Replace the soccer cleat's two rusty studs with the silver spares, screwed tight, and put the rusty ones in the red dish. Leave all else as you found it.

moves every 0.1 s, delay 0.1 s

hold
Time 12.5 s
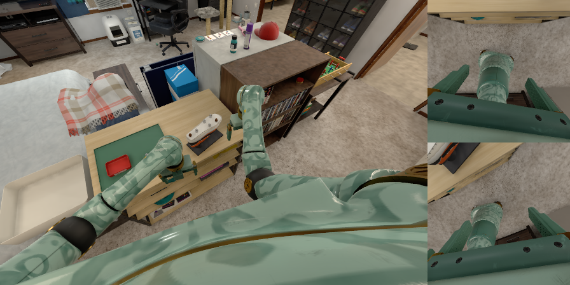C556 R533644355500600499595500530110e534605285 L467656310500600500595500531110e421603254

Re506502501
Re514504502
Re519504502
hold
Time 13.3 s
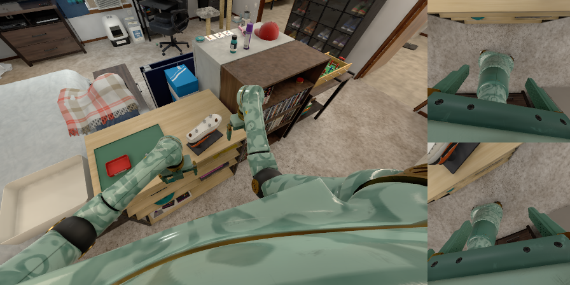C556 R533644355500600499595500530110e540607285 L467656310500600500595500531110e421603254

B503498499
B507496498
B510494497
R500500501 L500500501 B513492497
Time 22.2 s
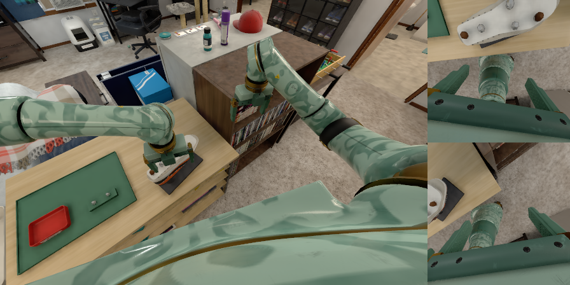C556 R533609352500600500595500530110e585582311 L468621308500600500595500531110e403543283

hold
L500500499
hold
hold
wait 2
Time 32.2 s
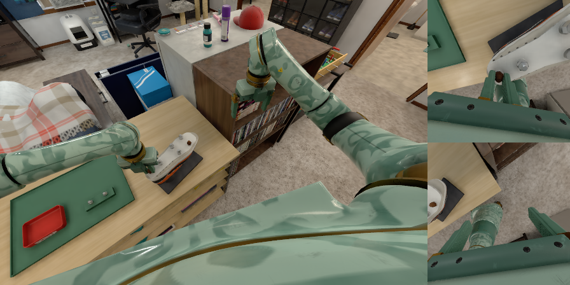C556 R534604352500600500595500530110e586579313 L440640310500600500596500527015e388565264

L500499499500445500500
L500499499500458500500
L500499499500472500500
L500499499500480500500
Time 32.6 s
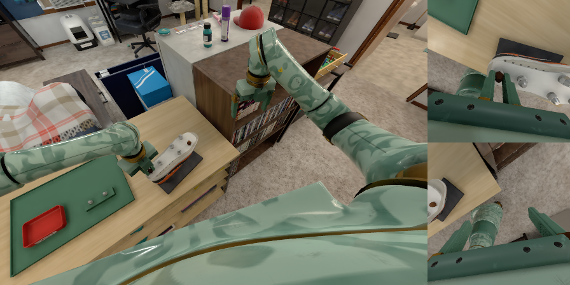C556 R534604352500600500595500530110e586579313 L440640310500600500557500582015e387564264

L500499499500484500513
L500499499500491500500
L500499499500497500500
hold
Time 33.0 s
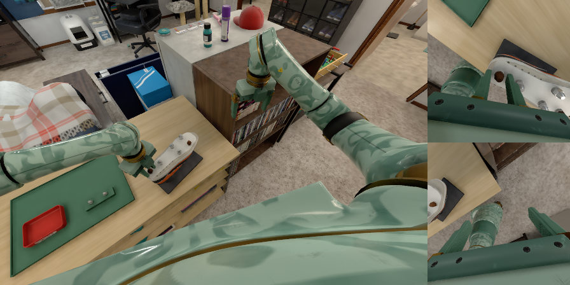C556 R534604352500600500595500530110e586579313 L440640310500600500541500591028e387564264

hold
hold
L500499500500522500500
L500499500500545500500
L500500500500556500500
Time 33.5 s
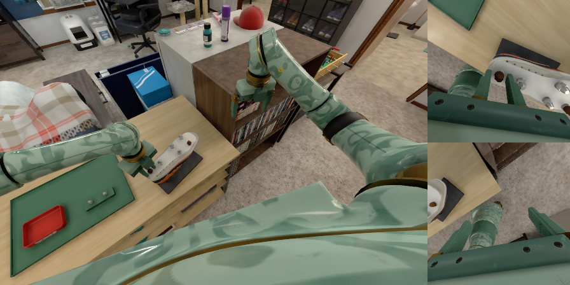C556 R534604352500600500595500530110e586579313 L440639310500600500559500581028e387564264

L500500500500556500500
L500500500500556500500
L500500499500556500500
L500500499500556500500
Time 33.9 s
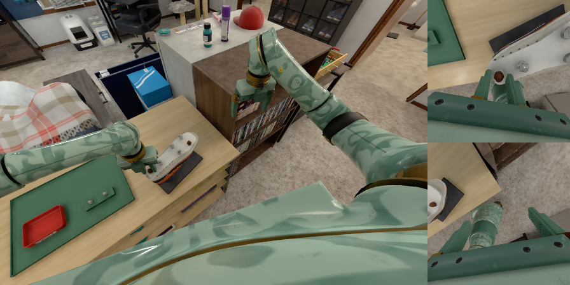C556 R534604352500600500595500530110e586579313 L440640310500600500599500513028e388565264

L500499500500556500500
L500499500500556500500
L500500500500556500500
L500500500500556500500
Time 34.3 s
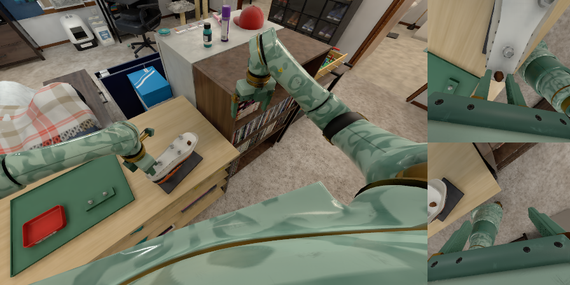C556 R534604352500600500595500530110e586579313 L440639310500600500577500437028e388566263

L500500499500556500500
L500500499500556500500
L500500500500556500500
L500499500500556500500
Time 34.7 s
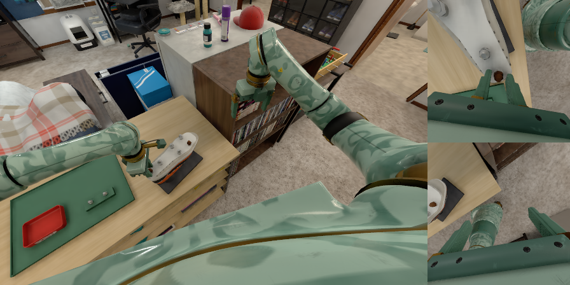C556 R534604352500600500595500530110e586579313 L439640310500600500507500400028e388567263

L500499500500556500500
L500500500500556500500
L500500500500556500500
L500500500501556500500
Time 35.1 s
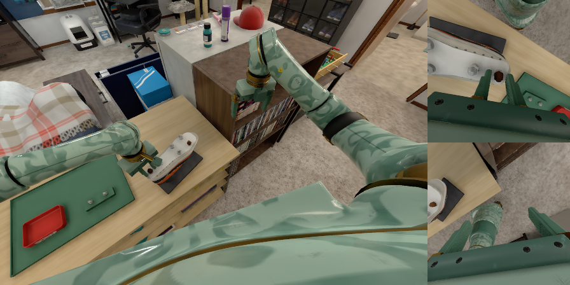C556 R534604352500600500595500530110e586579313 L439640310500600499432499427028e388567263

L501499499501556500500
L501500499500556500500
L500500500500556500500
L500500500500555500500
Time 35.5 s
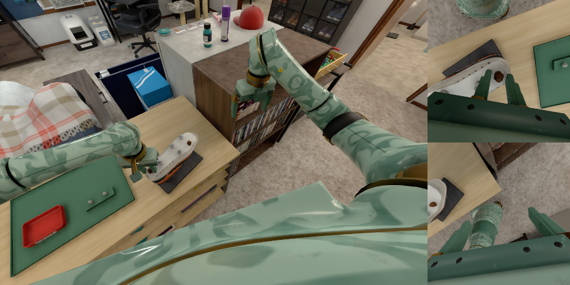C556 R534604352500600500595500530110e586579313 L440640310499600500401499489028e388568263

L500499500500556500500
L500499500500556500500
L500499500500552500500
L500500499500534500500
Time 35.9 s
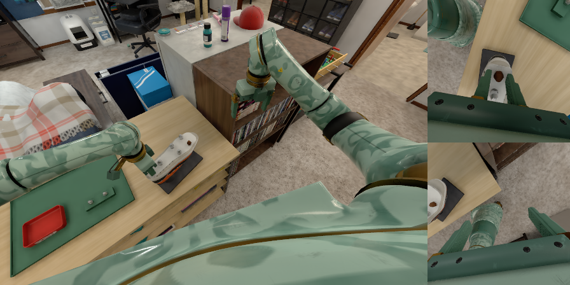C556 R534604352500600500595500530110e586579313 L440640310500600501430499571028e388569262

hold
hold
L500499500500500500472
hold
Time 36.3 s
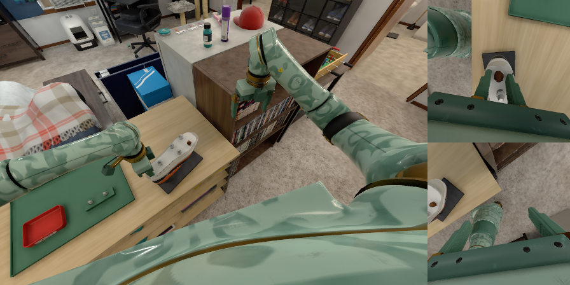C556 R534604352500600500595500530110e586579313 L440640310500600501446499584028e388569262

hold
hold
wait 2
L500500500500477500500
L500500500500453500500
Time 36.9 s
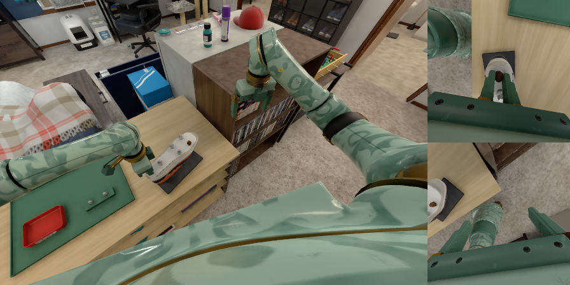C556 R534604352500600500595500530110e586579313 L440640310500600500444499583015e388569262

L500500500500443500500
L500500500500443500500
L500500500500443500500
L500500500500442500500
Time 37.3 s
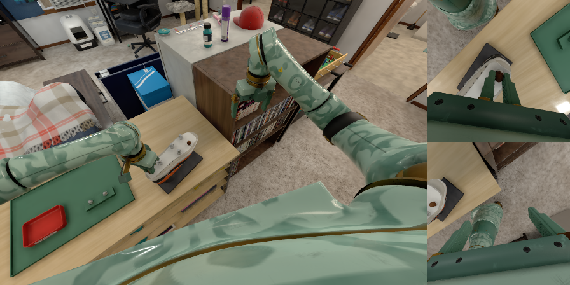C556 R534604352500600500595500530110e586579313 L440640310500600500401500515015e388568262

L500500500500442500500
L500500500500442500500
L500500500500442500500
L500500500500443501500
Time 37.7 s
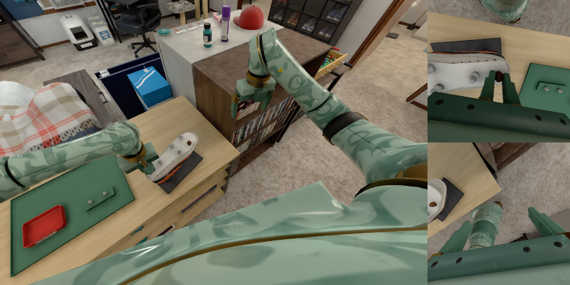C556 R534604352500600500595500530110e586579313 L440640310500600500423500436015e388568263

L500500500500443501500
L500500500500442500500
L500500500500442500500
L500500500500442500500
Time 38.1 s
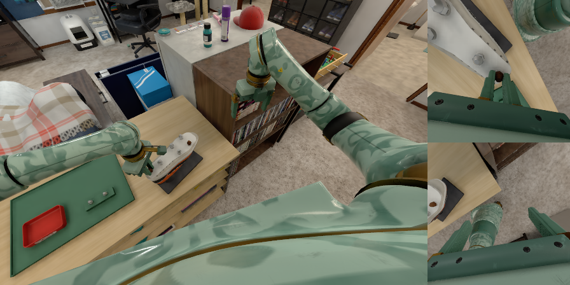C556 R534604352500600500595500530110e586579313 L440639310500600500495500400015e388567263

L500500500500443501500
L500500500500443501500
L500500500500442500500
L500500500500442500500
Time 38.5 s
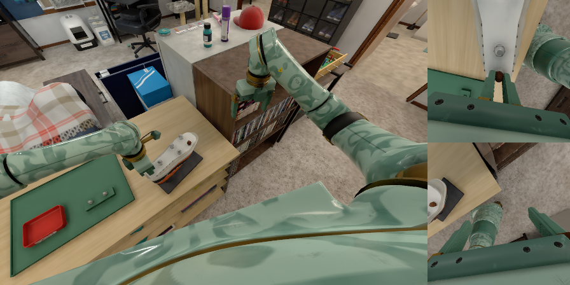C556 R534604352500600500595500530110e586579313 L440639310500600499563500422015e388566264

L500500500500443500500
L500500500500443500500
L500500500500442500500
L500500500500442500500
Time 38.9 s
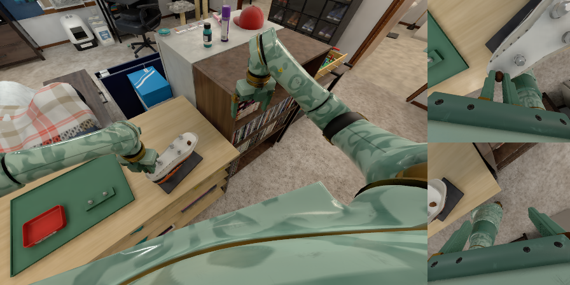C556 R534604352500600500595500530110e586579313 L440639310501600500600499505015e388565264

L500500500500442500500
L500500500500445500500
L500500500500458500500
L500500500500472500500
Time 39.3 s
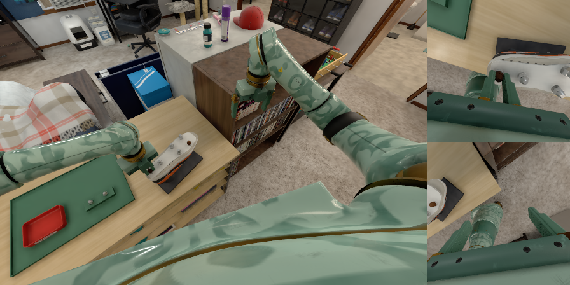C556 R534604352500600500595500530110e586579313 L440639310501600500566500576015e387564264

L500500500500480501500
L500500500500483501513
L500500500500490500500
hold
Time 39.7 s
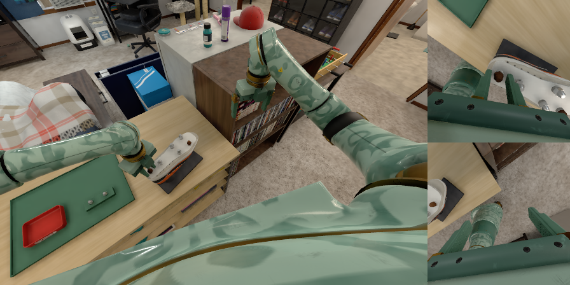C556 R534604352500600500595500530110e586579313 L440639310500600500541500591028e388564265

hold
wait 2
L500499499500523500500
L500499499500545500500
L500500500500555500500
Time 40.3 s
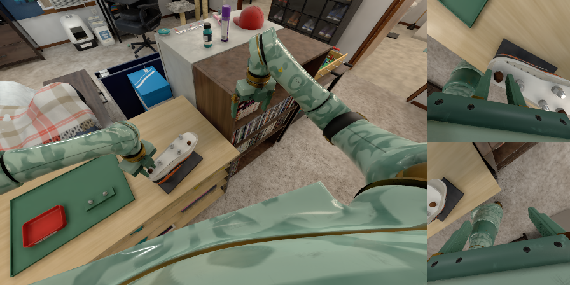C556 R534604352500600500595500530110e586579313 L440639310500600500551500586028e387564265

L500500500500556500500
L500500500500556500500
L500499499500556500500
L500500499500556500500
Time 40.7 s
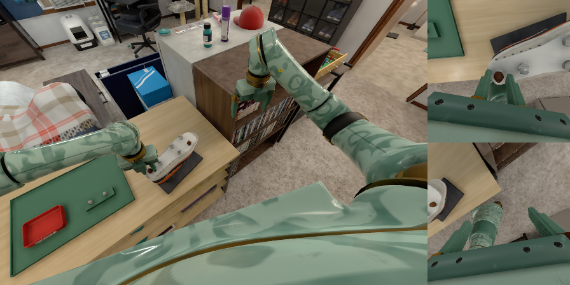C556 R534604352500600500595500530110e586579313 L440639310500600500597500523028e388565264

L500500499500556500500
L500500500500556500500
L500499500500556500500
L500499500500556500500
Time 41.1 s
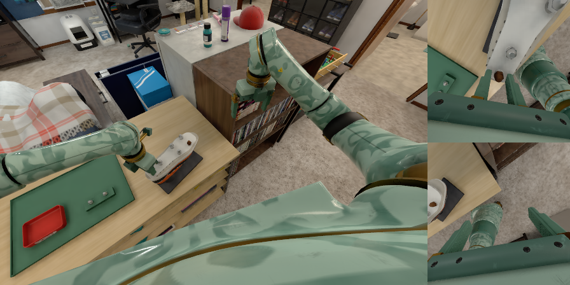C556 R534604352500600500595500530110e586579313 L439640310500600500583500445028e388565264

L500500500500556500500
L500500499500556500500
L501500499500556500500
L500500499500556500500
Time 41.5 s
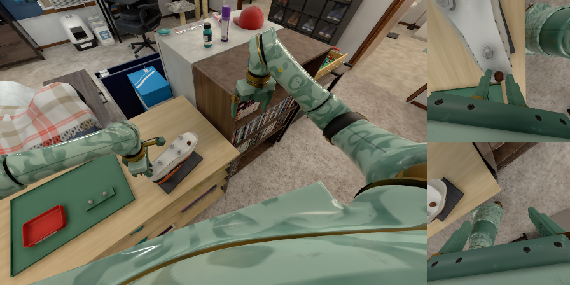C556 R534604352500600500595500530110e586579313 L439639310500600500517500401028e388566263

L500500500500556500500
L500499500500556500500
L500499500500556500500
L500499500500556500500
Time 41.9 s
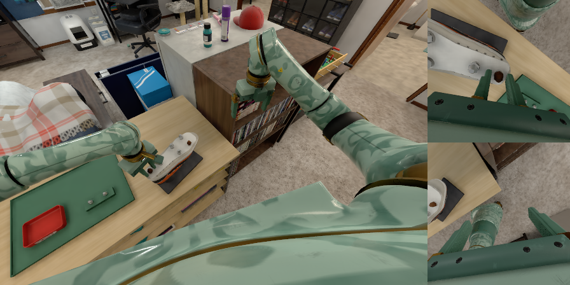C556 R534604352500600500595500530110e586579313 L440640310500600500440500420028e388567263

L500500500500556500500
L501500499500556500500
L500500499500555499500
L500500499500556499500
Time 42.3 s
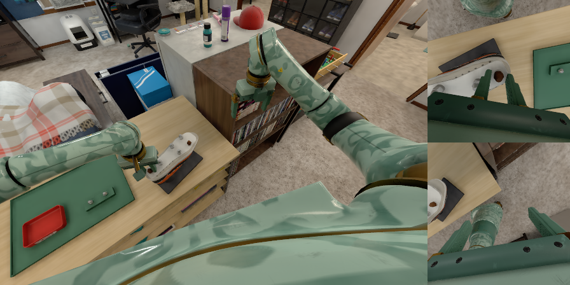C556 R534604352500600500595500530110e586579313 L440639310499600500401499489028e388568263

L500500500500556500500
L501499500500556500500
L500499500500552500500
L500500499500533500500
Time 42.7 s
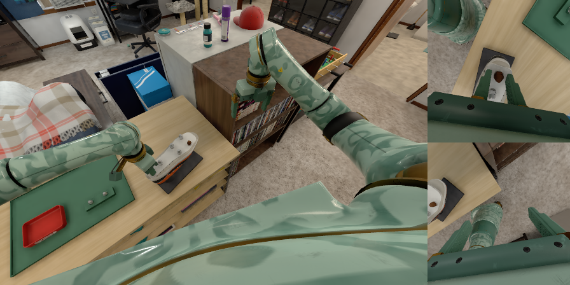C556 R534604352500600500595500530110e586579313 L440640310500600500418500557028e388569262

L500500499500513500500
hold
L500499500500500500472
hold
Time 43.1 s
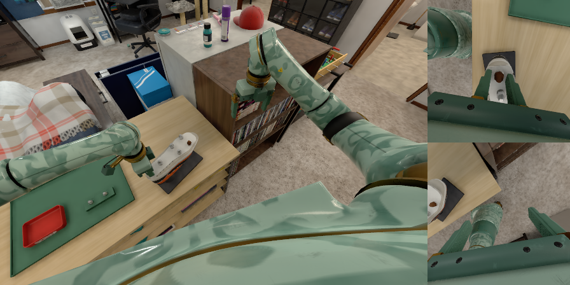C556 R534604352500600500595500530110e586579313 L440640310500600500446500584028e388569262

hold
hold
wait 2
L500500499500476500500
L500500499500453500500
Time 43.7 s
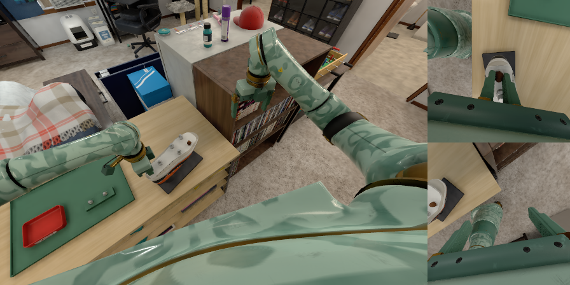C556 R534604352500600500595500530110e586579313 L440639310500600500446500584015e388569262

L500500499500443500500
L500500499500443500500
L500500499500442500500
L500500499500442500500
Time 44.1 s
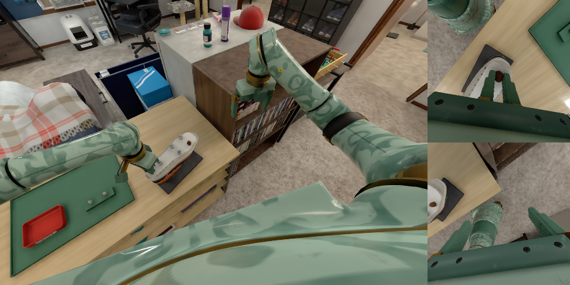C556 R534604352500600500595500530110e586579313 L440639310500600500403500526015e388568262

L500500499500443501500
L500500499500443501500
L500500499500442500500
L500500499500442500500
